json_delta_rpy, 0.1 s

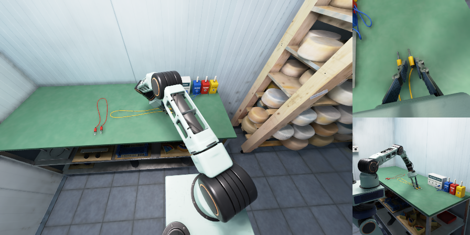R 599 151 25, 1 -53 -85, -100 -2 0, 27. Base. Head -4 52. Camera -6 130 716, 61 -4 -79, -7 -100 0

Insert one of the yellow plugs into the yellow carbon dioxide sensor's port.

{}
